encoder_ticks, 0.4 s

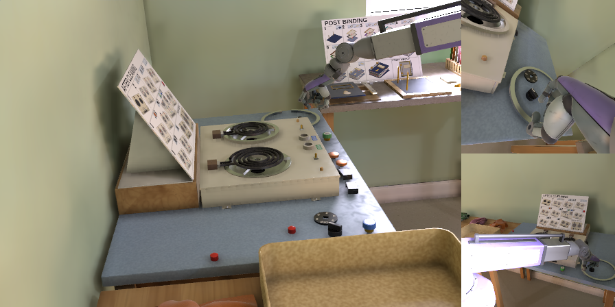R joints 30 75 110 11 -38 -17, 656 -301 54, 0 1 -100, 95 -33 0, 7, tips 17 29 104, 18 67 105, 6 36 87, -8 31 78, -18 32 70. Torso joints 692. Base. Camera 744 1480 662, 11 -91 -39, -99 -9 -8
2384,2896,110,2171,1610,1858,7,17,29,104,18,67,105,6,36,87,-8,31,78,-18,32,70,692,0,0,2048

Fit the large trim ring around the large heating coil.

2424,2877,119,2245,1611,1730,7,17,29,104,18,67,105,6,36,87,-8,31,77,-18,32,71,692,0,0,2048
